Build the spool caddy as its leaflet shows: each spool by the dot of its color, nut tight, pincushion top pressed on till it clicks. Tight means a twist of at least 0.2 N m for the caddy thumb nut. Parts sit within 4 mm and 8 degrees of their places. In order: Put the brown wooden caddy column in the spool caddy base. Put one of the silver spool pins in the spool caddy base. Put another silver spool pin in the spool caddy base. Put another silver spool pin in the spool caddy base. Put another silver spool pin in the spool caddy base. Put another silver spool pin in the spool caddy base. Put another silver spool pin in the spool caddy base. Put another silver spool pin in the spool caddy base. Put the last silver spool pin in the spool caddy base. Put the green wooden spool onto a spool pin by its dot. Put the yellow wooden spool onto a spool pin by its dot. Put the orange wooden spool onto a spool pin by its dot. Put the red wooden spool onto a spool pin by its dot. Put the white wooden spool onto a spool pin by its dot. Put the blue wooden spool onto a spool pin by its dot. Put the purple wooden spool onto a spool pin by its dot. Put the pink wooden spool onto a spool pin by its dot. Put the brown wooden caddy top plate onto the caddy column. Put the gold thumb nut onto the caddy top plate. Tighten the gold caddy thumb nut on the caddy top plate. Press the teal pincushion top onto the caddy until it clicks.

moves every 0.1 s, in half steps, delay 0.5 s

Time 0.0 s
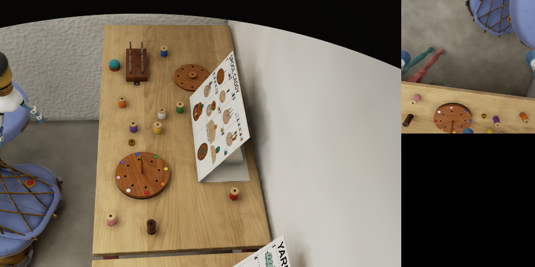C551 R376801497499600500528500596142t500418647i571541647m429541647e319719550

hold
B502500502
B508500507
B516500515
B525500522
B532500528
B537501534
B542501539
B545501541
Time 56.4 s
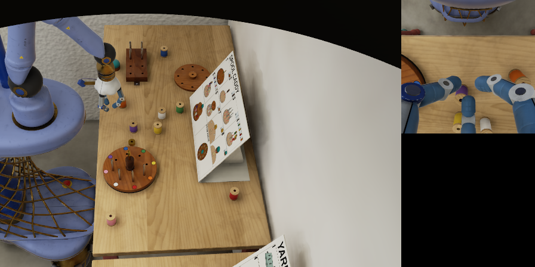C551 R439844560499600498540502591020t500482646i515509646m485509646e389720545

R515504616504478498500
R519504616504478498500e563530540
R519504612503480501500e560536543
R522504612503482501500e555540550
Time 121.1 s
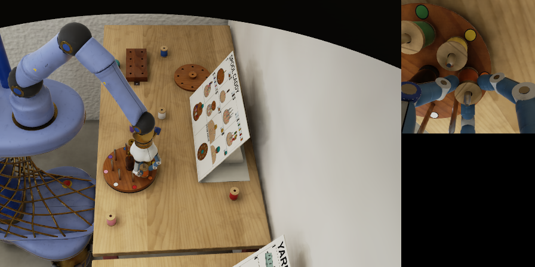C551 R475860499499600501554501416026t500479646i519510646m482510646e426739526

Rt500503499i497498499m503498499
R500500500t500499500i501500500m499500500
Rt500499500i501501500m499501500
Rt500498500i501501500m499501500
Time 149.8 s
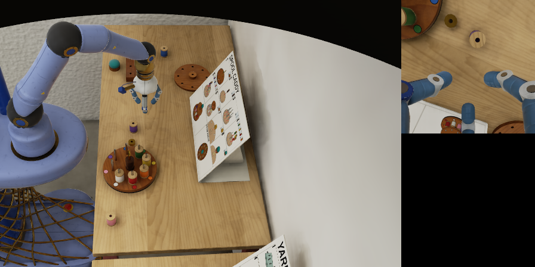C551 R475839558499600499499501600045t500469646i526515647m474515647e424730515

hold
hold
hold
B500504500
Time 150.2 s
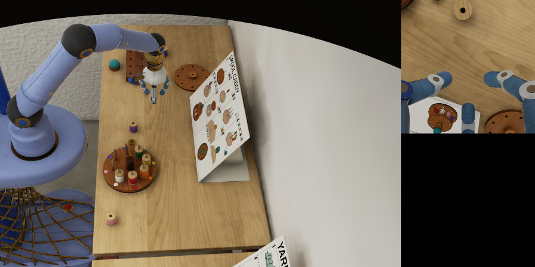C551 R481839569500600500499500600045t500469646i526515647m474515647e431735520

B500511500
B501519500
B501526500
B501533499
B501539499
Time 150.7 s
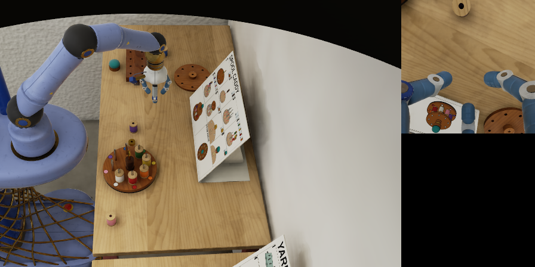C551 R482839570500600500499500600045t500469646i526515647m474515647e431736521

B501545499
B501548499
B501552499
B501552499
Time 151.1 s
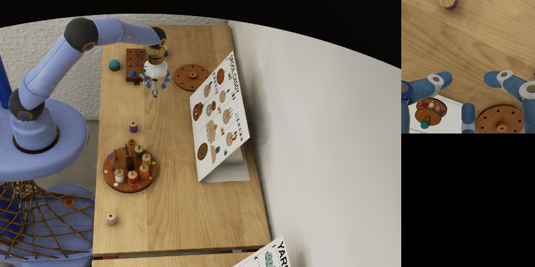C551 R482839578500600500499500600045t500469646i526515647m474515647e431735528

B501553499
B502553499
B502550500
B501546499
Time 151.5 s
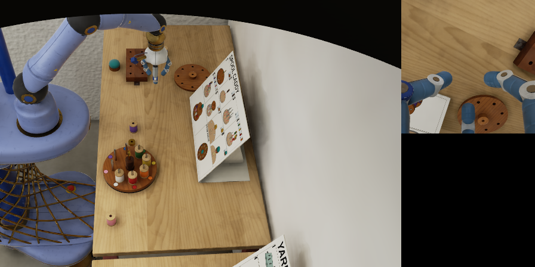C551 R481839598500600500499500600045t500469646i526515647m474515647e430736546

B501541499
B501535500
B501529500
B500521499
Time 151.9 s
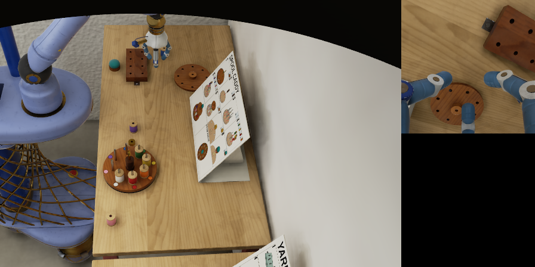C551 R480839620500600500499500600045t500469646i526515647m474515647e429736568

B500514499
hold
hold
hold
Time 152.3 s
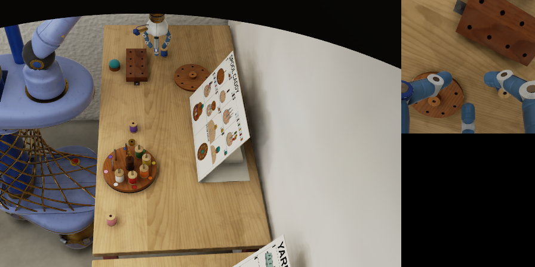C551 R480839636500600500499500600045t500469646i526515647m474515647e429736586

hold
hold
R505510513500502500500
R512522528500508500500
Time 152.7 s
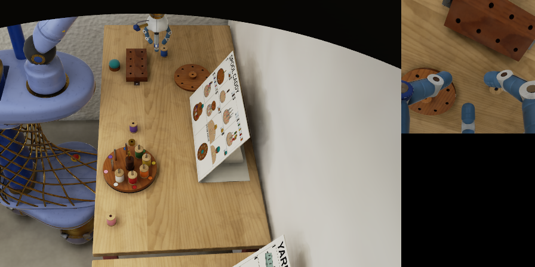C551 R480839641500600500499500600045t500469646i526515647m474515647e429736592

R518536545500518500500
R520542553500528500500
R519544555500532500500
R521542554500534500500
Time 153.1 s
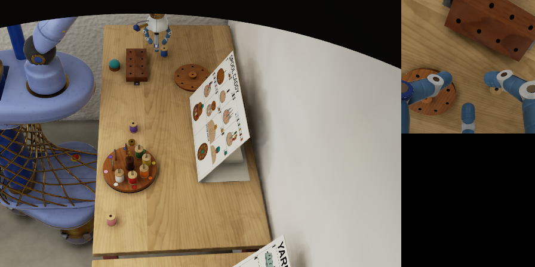C551 R480839641500600500500500600045t500469646i526515647m474515647e429736592

R522540552502532499500
R520538548502528499500
R515530537501518497500
R509520527
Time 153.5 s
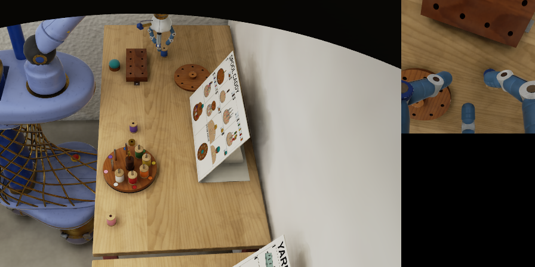C551 R484847650500600500515501599045t500469646i526515647m474515647e435742599

R505510513
hold
hold
hold
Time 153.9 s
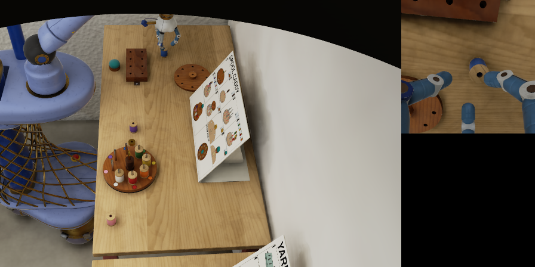C551 R488854660499600500534501594045t500469646i526515647m474515647e440751608

R490508503
R484520504
R486528503
R491530500t500502500i497498500m503498500
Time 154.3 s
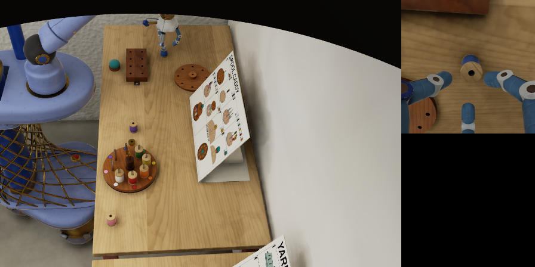C551 R489857663500600500537500593045t500469646i526515647m474515647e441754612

R496528500t500504500i495497500m505497500
R500520500t500504500
Rt500504501i495497500m505497500
R500502500t500504501i495497500m505497500
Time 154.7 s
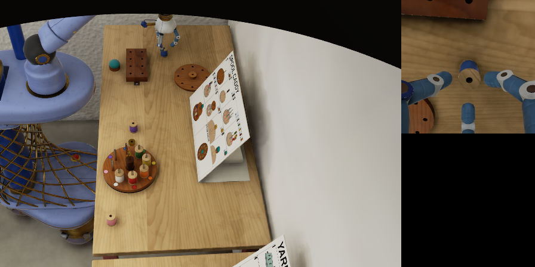C551 R487859664500600500537500593045t500469646i526515647m474515647e441754612

Rt500505500i495497500m505497500
Rt500506500i495497500m505497500
Rt500502499i498498499m502499499
R500498500t500506497i493495496m507496496
